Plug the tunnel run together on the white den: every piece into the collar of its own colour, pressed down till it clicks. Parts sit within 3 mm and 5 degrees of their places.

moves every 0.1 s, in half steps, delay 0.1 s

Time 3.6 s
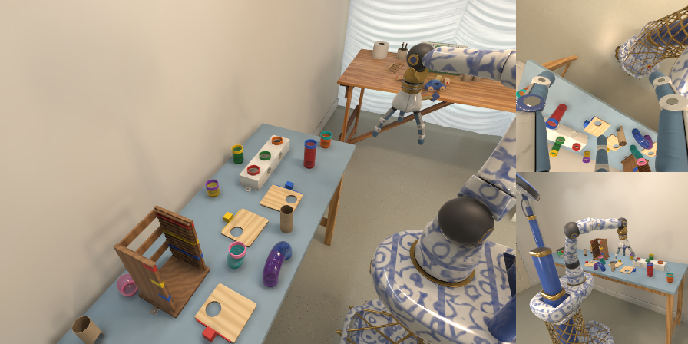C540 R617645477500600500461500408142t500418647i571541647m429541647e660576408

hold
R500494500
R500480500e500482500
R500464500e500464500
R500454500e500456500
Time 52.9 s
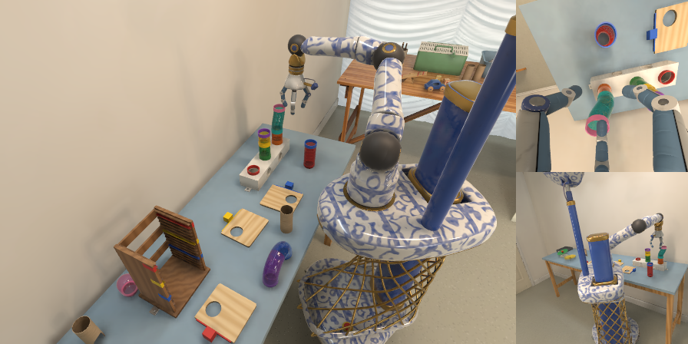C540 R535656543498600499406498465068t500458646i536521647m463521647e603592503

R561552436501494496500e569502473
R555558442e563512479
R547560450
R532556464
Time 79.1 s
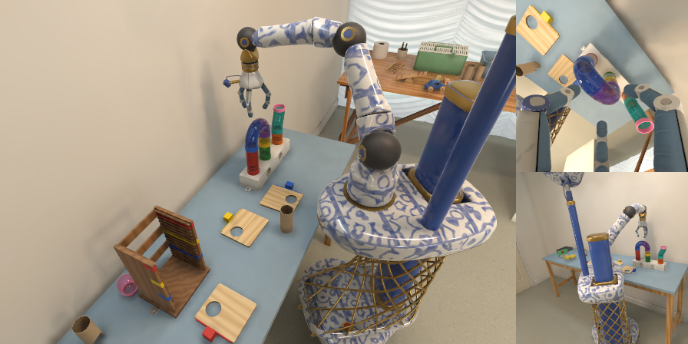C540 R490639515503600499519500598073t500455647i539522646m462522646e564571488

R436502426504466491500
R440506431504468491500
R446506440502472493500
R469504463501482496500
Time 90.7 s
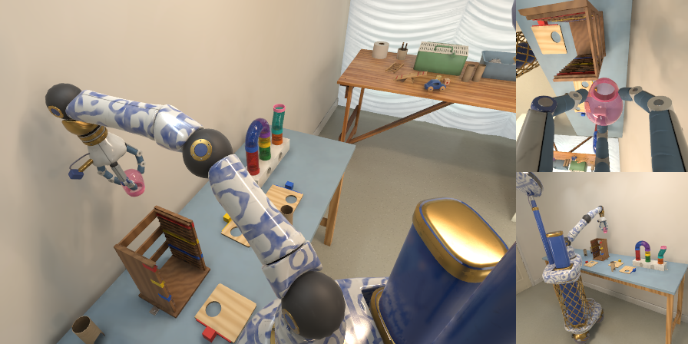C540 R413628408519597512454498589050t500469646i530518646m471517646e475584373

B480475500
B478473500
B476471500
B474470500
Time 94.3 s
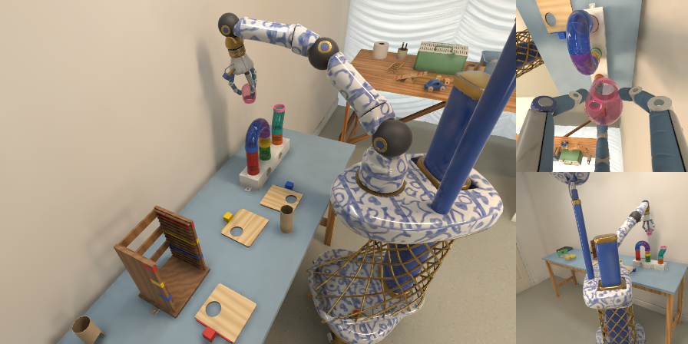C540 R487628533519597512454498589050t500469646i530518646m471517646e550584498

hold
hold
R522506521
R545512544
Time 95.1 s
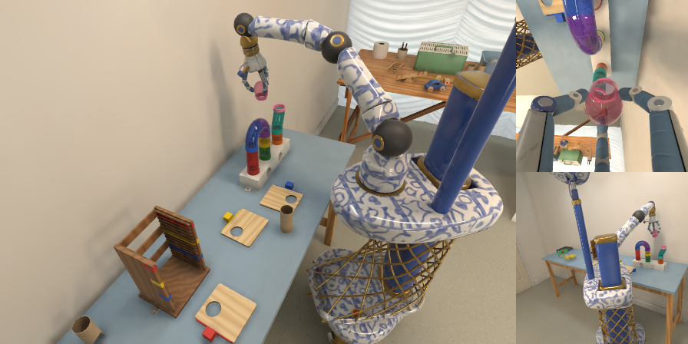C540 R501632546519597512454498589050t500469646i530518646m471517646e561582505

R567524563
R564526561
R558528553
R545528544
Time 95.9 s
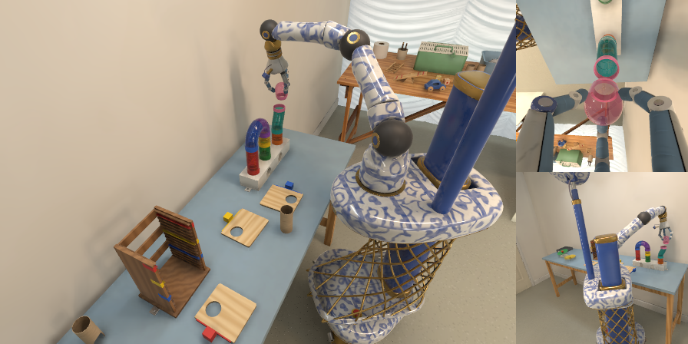C540 R521643565519597512454498589050t500469646i530518646m471517646e578584514

R500504500
hold
R499500498
hold
R500500500
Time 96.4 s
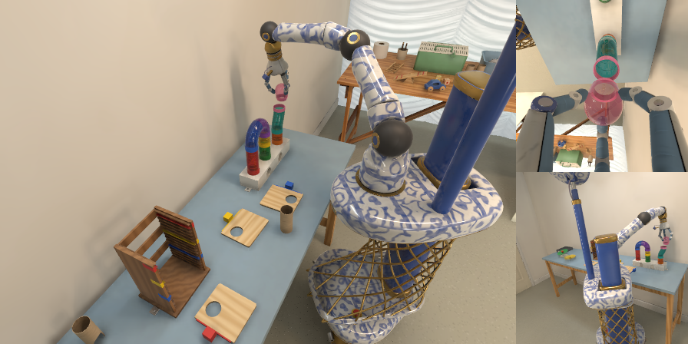C540 R521644565519597512454498589050t500469646i530518646m471517646e578584514

hold
R499500498
R494506491
R489512482
R487518481
R489518482
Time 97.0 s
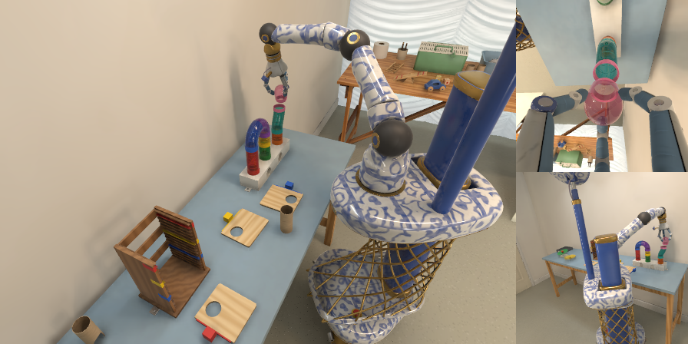C540 R520646563519597512454498589050t500469646i530518646m471517646e578584514

R493518489
R496518495
R499518498
R500518500
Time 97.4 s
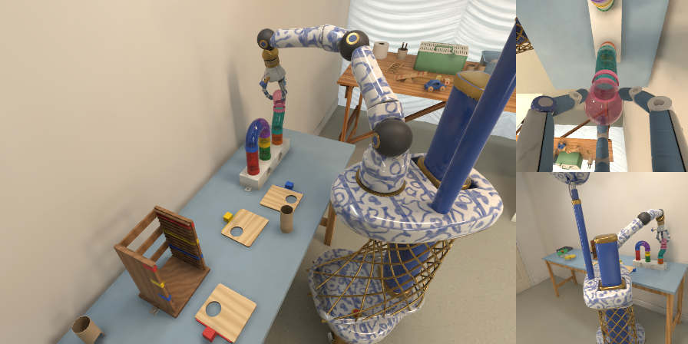C540 R518650560519597512455498589050t500469646i530518646m471517646e578585514

R500518500
R500516500
R500508500t501514496
hold
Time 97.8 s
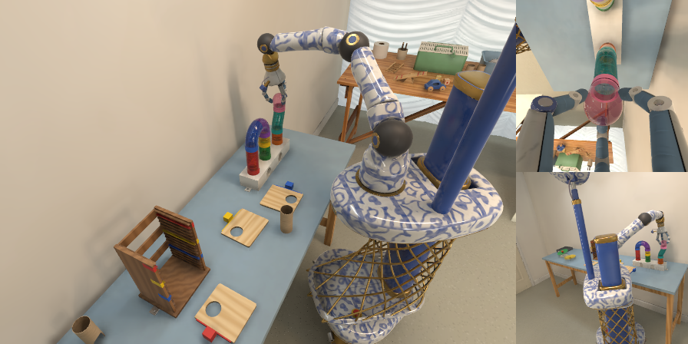C540 R518653560519597512455498589050t500469646i530518646m471517646e578586515

hold
R500514500t501524491i469482484m531484485
R500520500t501530487i462478477m538481478
R500526500t501530486i462478476m538480477
R499532502t500531484i463478478m537479477
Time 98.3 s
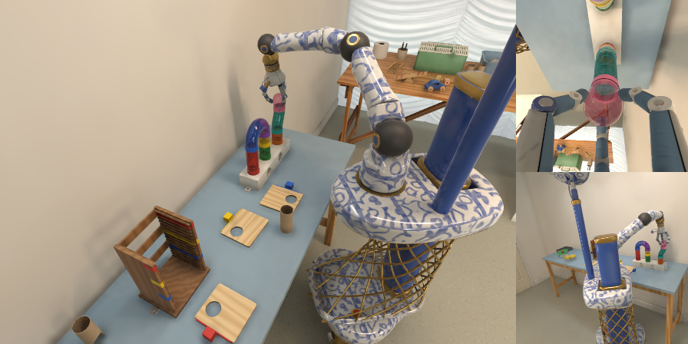C540 R519654560519597513455497589049t500469646i529518645m471517646e578586515

R499532502
Ri464477479m538479478
R499516502
R499504502
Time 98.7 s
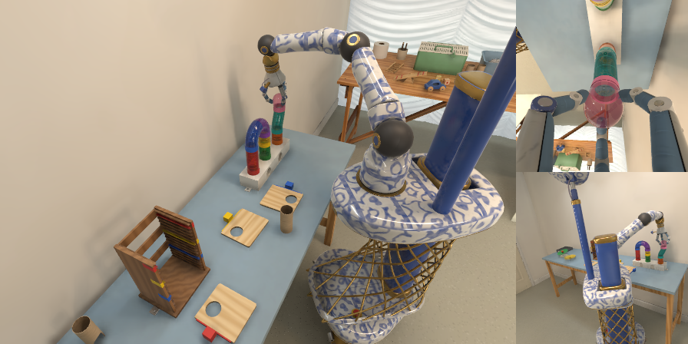C540 R518654560519597513454497589049t500471645i528519645m470517645e578586515

R501498502498500501500
R501494502
hold
R500494500
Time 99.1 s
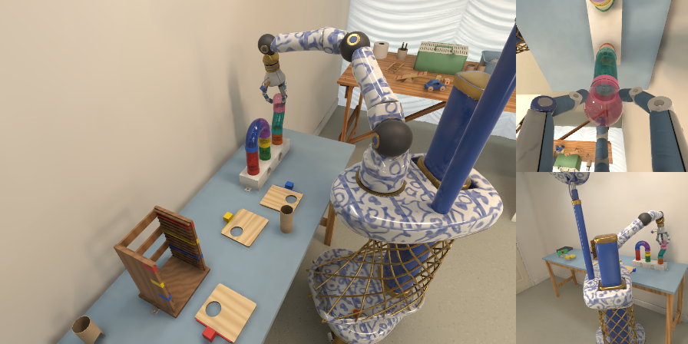C540 R518654560519597512454497589049t500470645i529518645m471516645e578586515

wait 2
R500498500t500516494i479488492m520489492
R500500500t500501500i499500500m500500501
Rt500499500i501500500m499500500
Rt500499500i501501500m499501500
Rt500499500i501501500m499501500
R500496500t500501500i499500500m501500500
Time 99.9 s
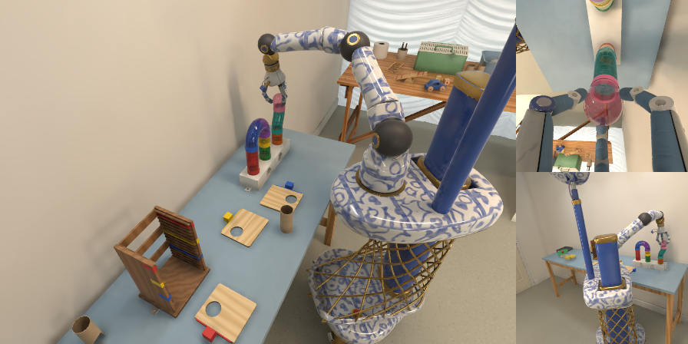C540 R518654560519597512454497589054t500467646i531519646m469517646e578586515

R500478500t500493500i504502500m496503500
R501458498t500485499i511506500m490506500
R506438490t500479500i517509500m485509501
R515426479t500486500i512506500m489507500
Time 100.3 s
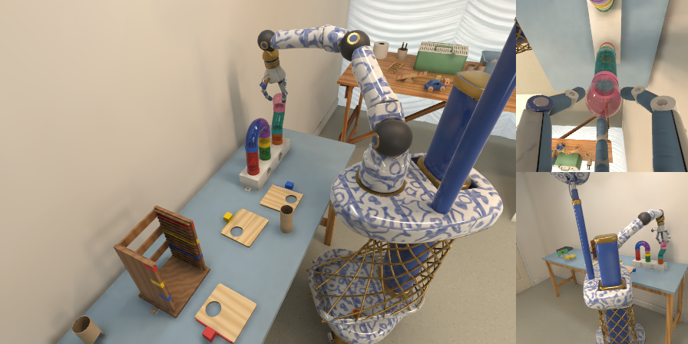C540 R518649560519597512454498589063t500461646i534521646m466520646e578584514

R529432461m493504500
R539448446i501500500
R539466446
R533482454
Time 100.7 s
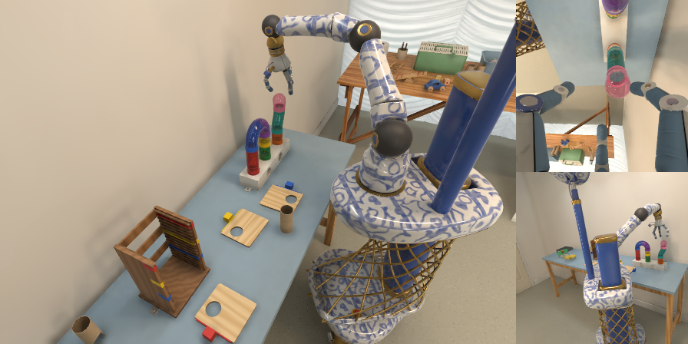C540 R524635552518597513454497589090t500447646i546527646m455526646e585575508

R519494472
hold
hold
hold
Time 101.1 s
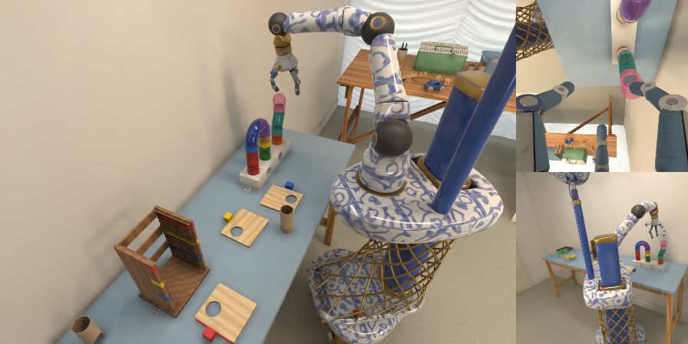C540 R529633546519597513454497589090t500447646i546527646m454526646e591570504

hold
hold
hold
hold
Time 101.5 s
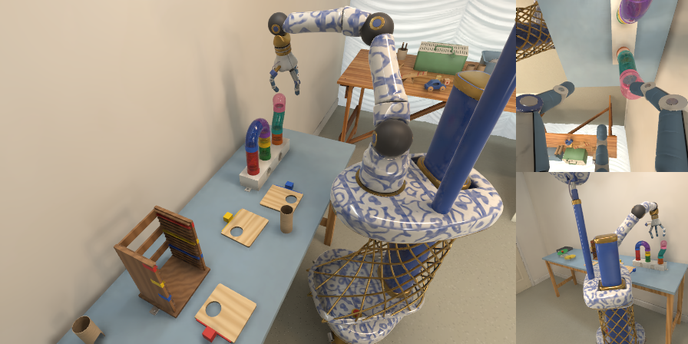C540 R528633546519597512454498589090t500447646i546527646m454526646e590570504

hold
hold
hold
hold
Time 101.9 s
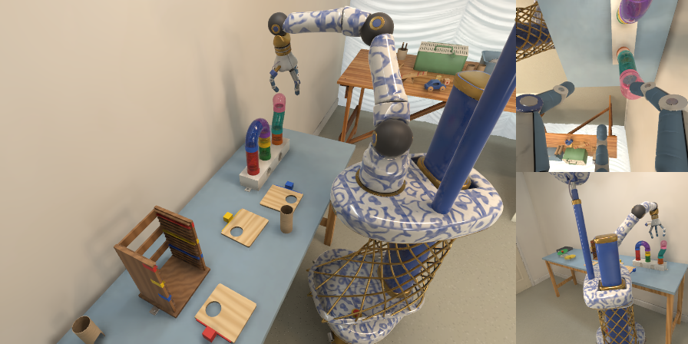C540 R528633546519597512454498589090t500447646i546527646m454526646e590570504

done
